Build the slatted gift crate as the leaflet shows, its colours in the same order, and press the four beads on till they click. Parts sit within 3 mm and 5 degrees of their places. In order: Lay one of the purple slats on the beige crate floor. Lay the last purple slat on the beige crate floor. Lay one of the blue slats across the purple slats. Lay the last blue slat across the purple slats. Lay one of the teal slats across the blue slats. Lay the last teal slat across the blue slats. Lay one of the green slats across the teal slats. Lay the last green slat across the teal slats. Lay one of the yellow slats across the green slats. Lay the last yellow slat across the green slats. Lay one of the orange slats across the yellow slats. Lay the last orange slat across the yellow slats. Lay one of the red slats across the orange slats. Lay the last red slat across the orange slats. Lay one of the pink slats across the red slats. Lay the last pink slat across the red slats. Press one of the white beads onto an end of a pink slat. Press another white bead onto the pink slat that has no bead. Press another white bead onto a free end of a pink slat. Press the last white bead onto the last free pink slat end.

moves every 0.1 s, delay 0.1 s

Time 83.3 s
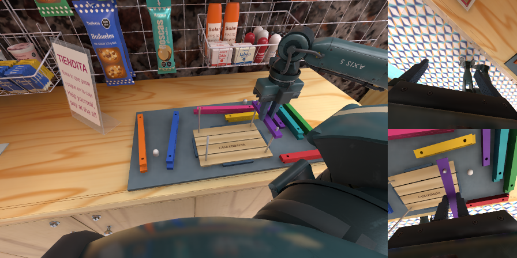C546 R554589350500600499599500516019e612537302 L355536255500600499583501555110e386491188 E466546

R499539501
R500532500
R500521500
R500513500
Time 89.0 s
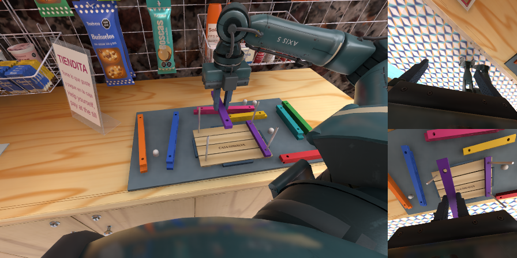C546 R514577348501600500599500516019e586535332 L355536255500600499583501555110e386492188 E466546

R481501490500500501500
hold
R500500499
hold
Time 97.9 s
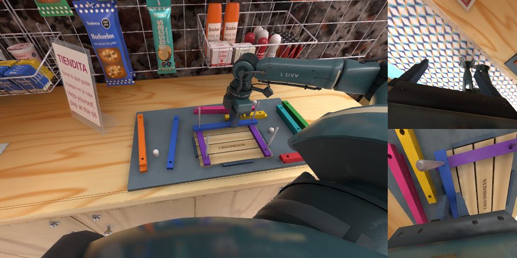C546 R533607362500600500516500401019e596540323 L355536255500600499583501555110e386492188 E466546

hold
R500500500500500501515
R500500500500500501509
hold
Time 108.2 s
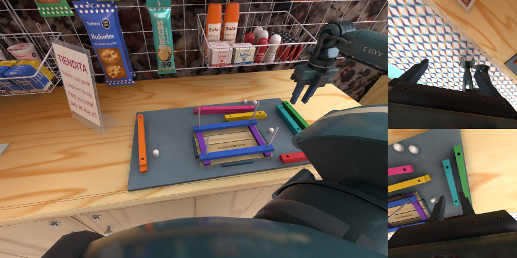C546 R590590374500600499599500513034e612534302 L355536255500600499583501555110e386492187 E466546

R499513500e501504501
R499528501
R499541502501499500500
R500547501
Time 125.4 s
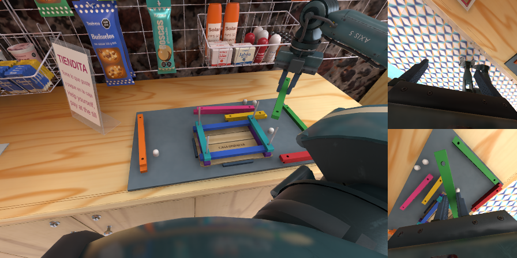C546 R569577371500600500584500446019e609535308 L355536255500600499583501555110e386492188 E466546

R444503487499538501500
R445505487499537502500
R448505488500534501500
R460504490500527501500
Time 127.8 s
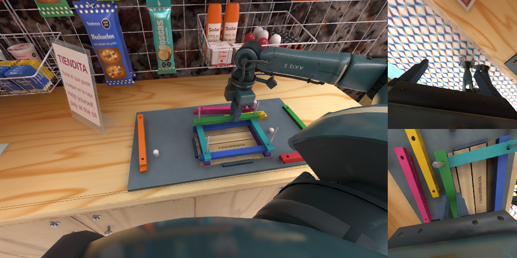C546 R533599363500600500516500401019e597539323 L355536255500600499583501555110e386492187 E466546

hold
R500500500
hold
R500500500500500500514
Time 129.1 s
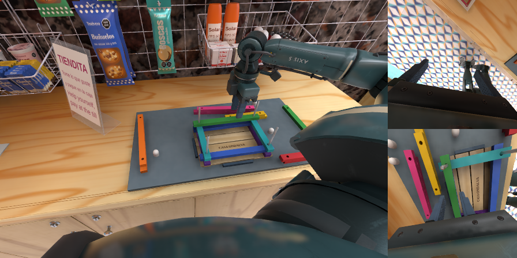C546 R535590363500600500522500402034e598538322 L355536255500600499583501555110e386492187 E466546

R541471509500472499500
R548491511500468499500
R552507513500465499500
R555516513500464499500
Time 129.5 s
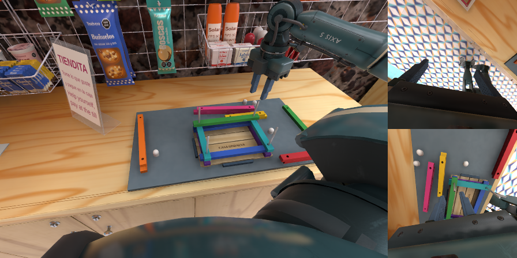C546 R552577367500600500557500418034e605536314 L355536255500600499583501555110e386492187 E466546

R555518513500463499500
R554518512500463499500e510500484
R554518512500463499500e508502489
R553517513500463500500
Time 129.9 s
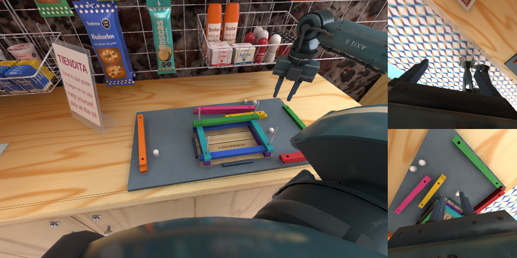C546 R576585373500600499591500460034e610534306 L355536255500600499583501555110e386492188 E466546

R551516512500465500500
R540514509501473499500
R526509507501482499500
R513504503500490499500
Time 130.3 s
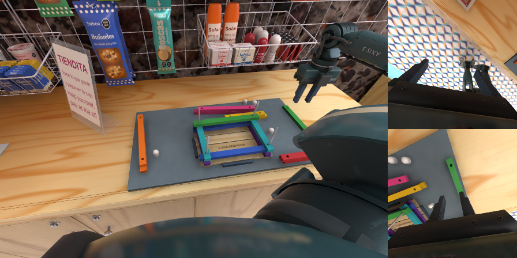C546 R597592378500600499600500507034e611535304 L355536255500600499583501555110e386492187 E466546

hold
hold
hold
R500514498
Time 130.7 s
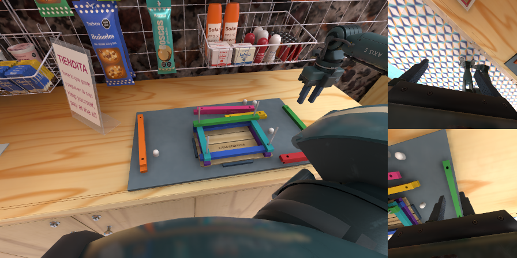C546 R600593378500600499599500516034e611535304 L355536255500600499583501555110e386492187 E466546

R500529495
R500541493501500501500
R501545493
R501534495
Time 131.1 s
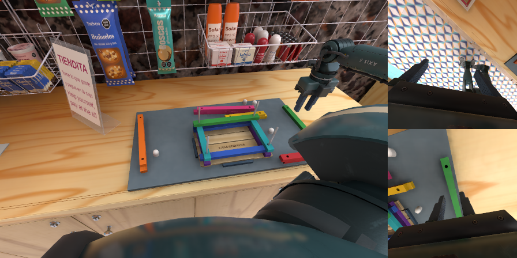C546 R600604377500600500599500516034e611534303 L355536255500600499583501555110e386492187 E466546

R500517498500500500466
R500506499
hold
hold
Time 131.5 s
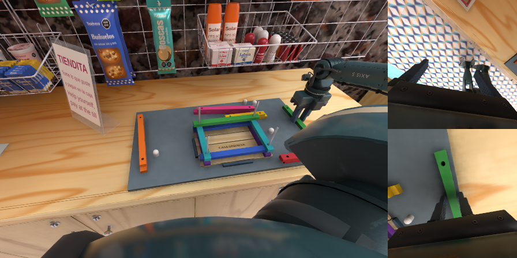C546 R601613375500600500599500516024e611535304 L355536255500600499583501555110e386492187 E466546

hold
hold
R500497500
R499483500
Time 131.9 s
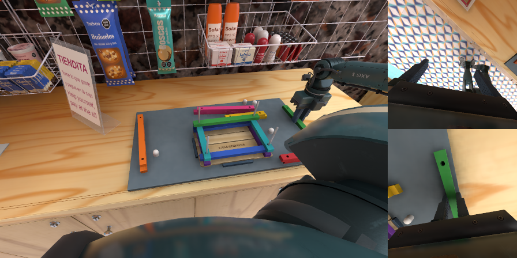C546 R601613375500600500599500516019e611535304 L355536255500600499583501555110e386492187 E466546

R497466499500498500500
R490453493500493500500e506499489
R479447487500487500500e506500487
R464453479500479500500e506500486
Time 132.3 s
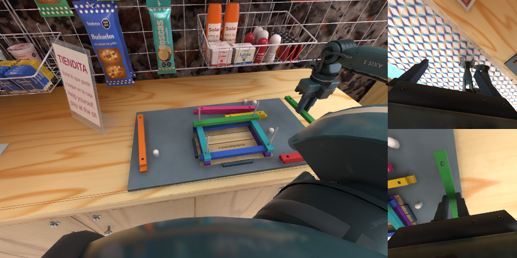C546 R597597373500600501597500523019e613534300 L355536255500600499583501555110e386492187 E466546

R453462471499472499500e504500490
R448466468499469499500e502500495
R446469468499468500500e499501502
R443478467499466500500e497502508
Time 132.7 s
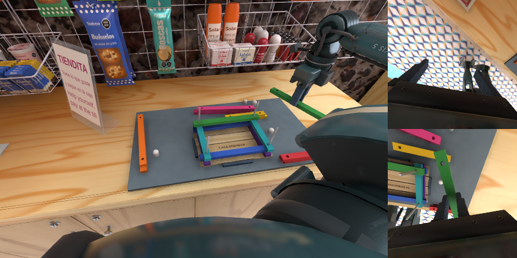C546 R577580361501600501580499560019e615534296 L355536255500600499583501555110e386492188 E466546

R441490465499464500500
R439498464499463500500
R438503464499463500500
R437505464499463501500
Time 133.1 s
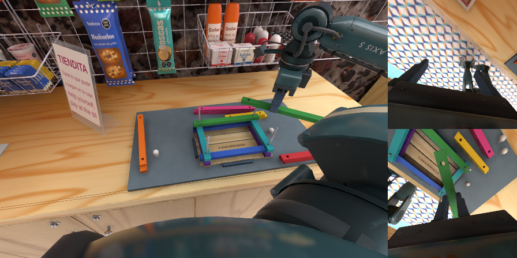C546 R552576346501600501539499592019e613534301 L355536255500600499583501555110e386492188 E466546

R439505464498464501500
R448504469499469500500
R461503476499477500500
R478502486499487501500
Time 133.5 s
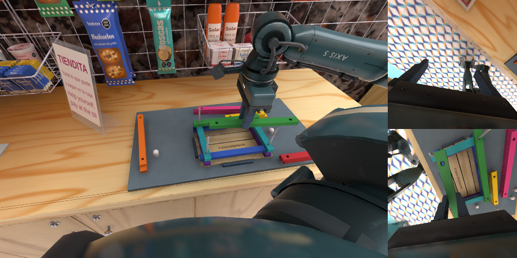C546 R529578333501600501491499600019e603536316 L355536255500600499583501555110e386492187 E466546

R492501495
hold
hold
R499503499
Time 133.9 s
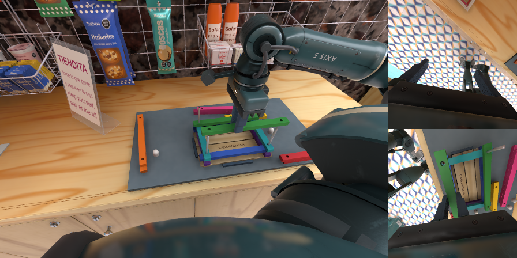C546 R525578330500600500484500599019e599536321 L355536255500600499583501555110e386492187 E466546

R499506499
R499507499
R500506499
R500507500
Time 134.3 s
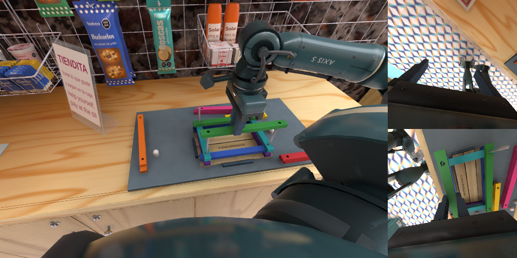C546 R525580330500600500484500599019e599537321 L355536255500600499583501555110e386492187 E466546

R500509500500499500500
R500514500
R500520500
R500526500
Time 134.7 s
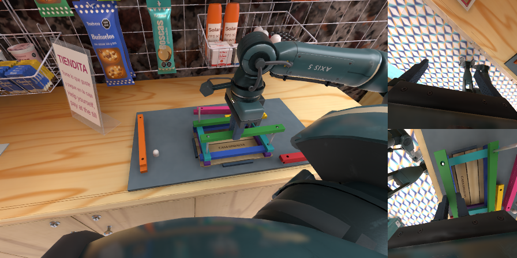C546 R525585330500600500483500599019e600537320 L355536255500600499583501555110e386492187 E466546

R500529501
R500526501
R500520500
R500514500
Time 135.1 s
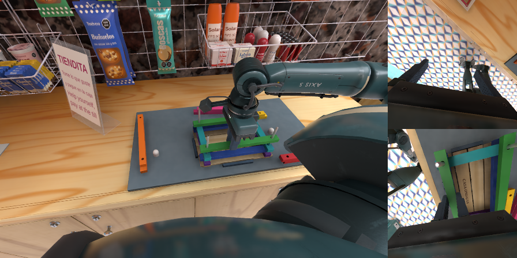C546 R525597330500600500484500599019e600539320 L355536255500600499583501555110e386492187 E466546

R500509500
R500505500
hold
hold
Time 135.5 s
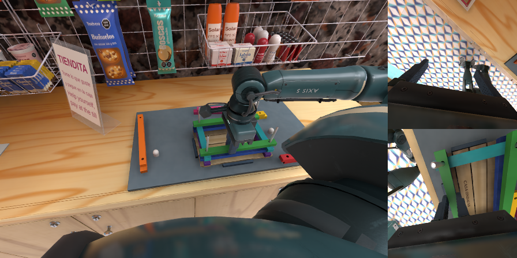C546 R525600330499600500483500599019e600539320 L355536255500600499583501555110e386492187 E466546

R500500500500500499515
R500500500500500499509
hold
hold
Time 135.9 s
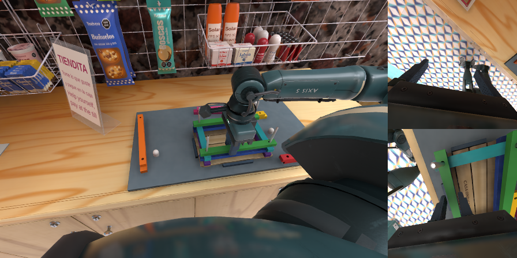C546 R525600330500600500484500599028e600540320 L355536255500600499583501555110e386492187 E466546

R500499500500500500506
R500492500
R501482502
R505471511499500500500
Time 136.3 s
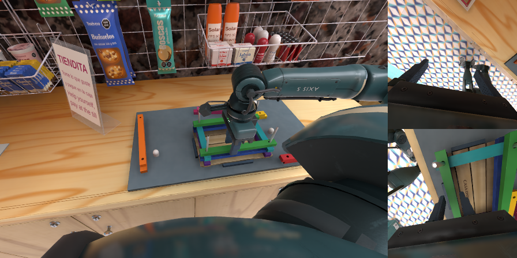C546 R525598330500600500483500599034e600539320 L355536255500600499583501555110e386492187 E466546

R511464522498500500500
R518466537497500499500
R523472550495500499500
R527476557494500499500
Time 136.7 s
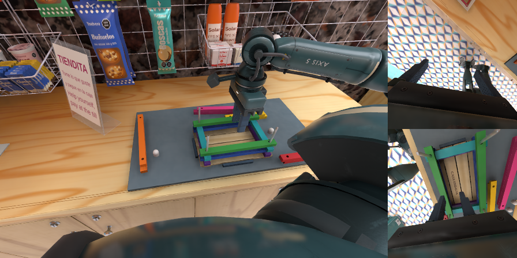C546 R531584342501600496484504599034e601537319 L355536255500600499583501555110e386492188 E466546

R528479559495500499500
R527484557495500499500e485498516 Le500500500
R525491554495500498500e482498518
R520509543497500498500e485501514
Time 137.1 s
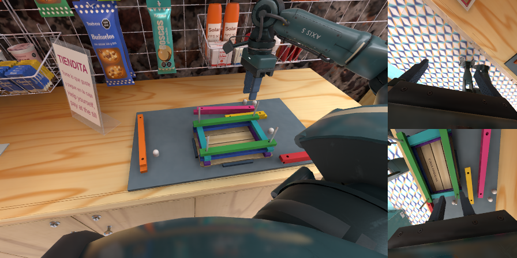C546 R543576367501599487484513598034e597537323 L355536255500600499583501555110e386492187 E466546

R514531530498500499500
R508537518
R504531509
R501518503501500499500
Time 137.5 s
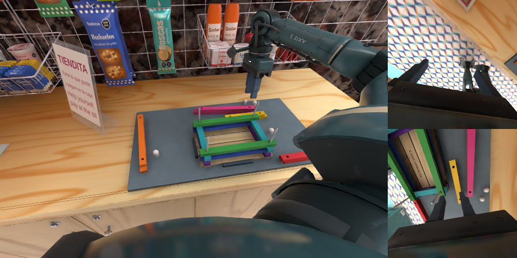C546 R548587379502599484484516597034e592539327 L355536255500600499583501555110e386492187 E466546

hold
hold
hold
R500514500500500500496
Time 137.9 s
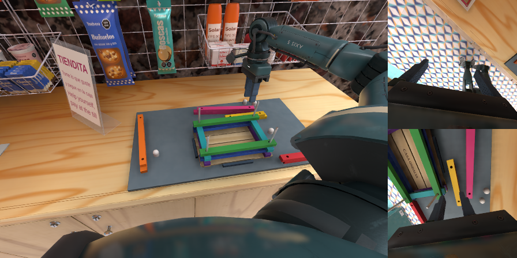C546 R548590379502599484484516597034e592539327 L355536255500600499583501555110e386492187 E466546

R501529500
R501542501
R501546501
R501534500
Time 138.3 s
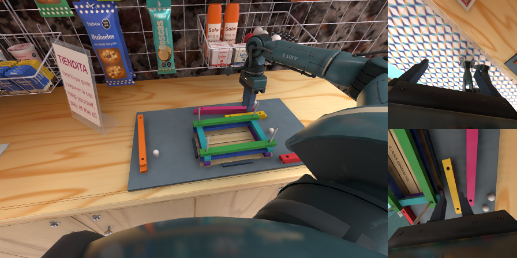C546 R548603379502599484484516597030e592541327 L355536255500600499583501555110e386492187 E466546

R500517500500500500470
R500505500
hold
hold
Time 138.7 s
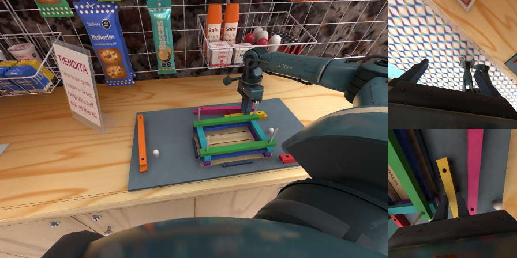C546 R548610379502599484484516597019e591544328 L355536255500600499583501555110e386492188 E466546

R500499500500501500500
R499484499
R498466497500503500500
R493449493501508500500
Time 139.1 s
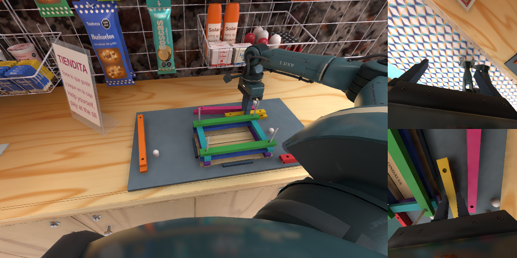C546 R548605379502599484485516598019e592543327 L355536255500600499583501555110e386492187 E466546

R488440489501512500500
R484439486500516500500
R481445484500520500500
R474465479501526500500
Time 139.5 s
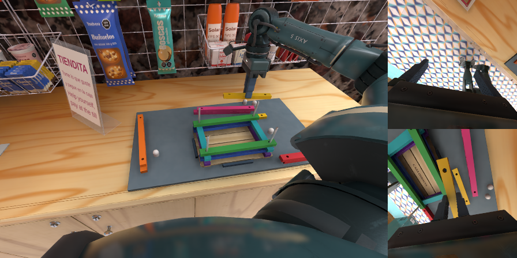C546 R543580374499599486506514599019e593539326 L355536255500600499583501555110e386492187 E466546

R469486474502532500500e501494499 Le500500501
R465499470502536499500
R464503469501537500500
R463506469501538500500
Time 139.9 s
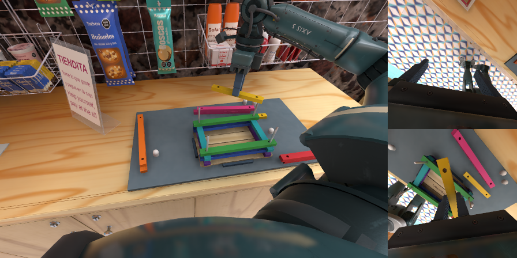C546 R529574362495599491551510585019e593536327 L355536255500600499583501555110e386492188 E466546

R463506470501538499500
R462506469501538499500
R464505470501537499500
R470505475500532499500
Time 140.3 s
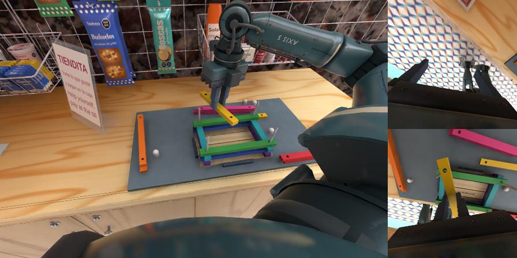C546 R513577349493600497589507545019e589537330 L355536255500600499583501555110e386492188 E466546

R476504481500525499500
R487502489500514500500
R496500496500505500500
hold
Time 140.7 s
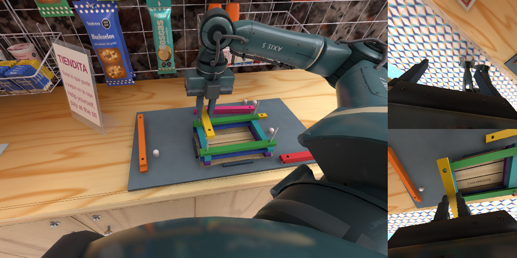C546 R505578342494600499598506517019e582538335 L356536255500600499583501555110e386492187 E466546

hold
R499502501
R499505501
R500507500
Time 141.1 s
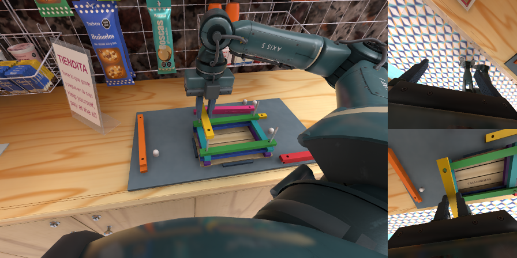C546 R504578342494600499599506516019e581538335 L355536255500600499583501555110e386492187 E466546

R500507500
R500508500
R500510500e503498499
R500518500e501500499
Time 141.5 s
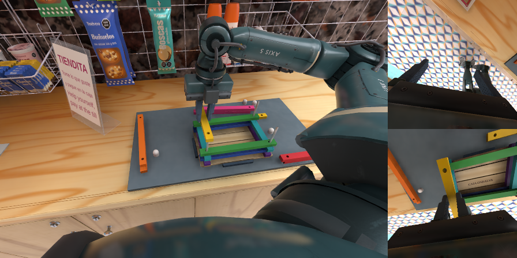C546 R504582342494600499599506516019e581539335 L355536255500600499583501555110e386492187 E466546

R500525500
R500528500
R500525500
R500519500
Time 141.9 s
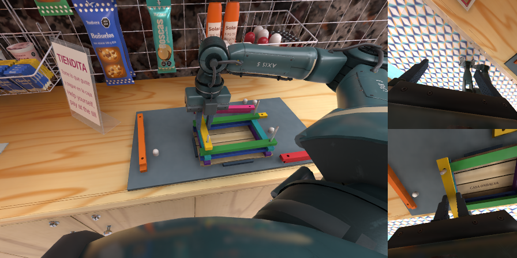C546 R504592342495600499599506516019e582540334 L355535255500600499583501555110e386491188 E466546

R500512500
R500506500
hold
hold
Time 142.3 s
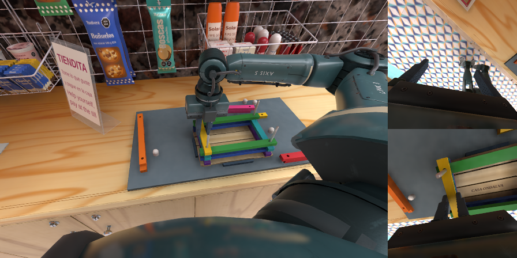C546 R504596342494600499599506516019e583542334 L355535255500600499583501555110e386491188 E466546

R500500500500500500515
R500500500500500500509
hold
hold
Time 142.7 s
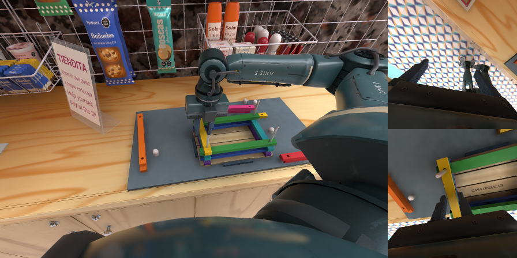C546 R504596342494600499599506516028e583542334 L355535255500600499583501555110e386491188 E466546

R500497500500500500506
R501484501500499500500
R504472503500496500500
R514476512500486501500
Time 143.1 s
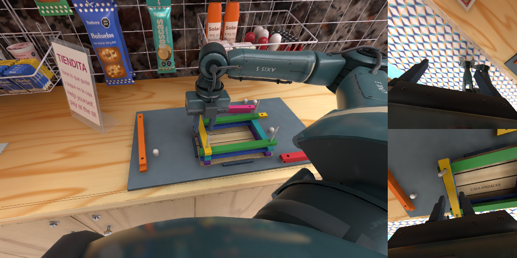C546 R505592342494600499598506518034e583541334 L355535255500600499583501555110e386491188 E466546

R525487521499474501500
R533497528499467501500
R536503530499463502500
R537506530498462502500
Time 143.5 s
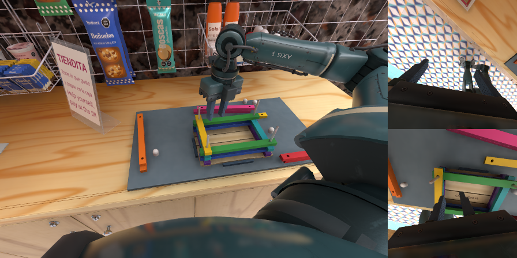C546 R516587352493600495584508554034e589539330 L355535255500600499583501555110e386491188 E466546

R537506531499462501500
R537506531499462501500
R537506531498462500500
R537506531498462500500e498498502
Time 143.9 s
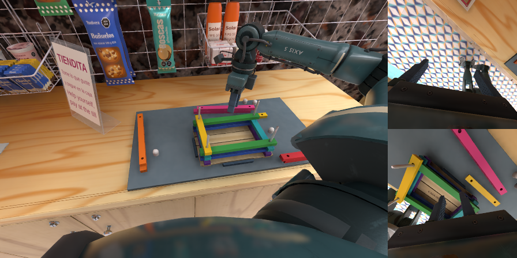C546 R532589366495599488541513590034e595539325 L355535255500600499583501555110e386491188 E466546

R535506529498462500500e497497503
R530505525499468500500
R523504520499475499500
R513502511500486499500
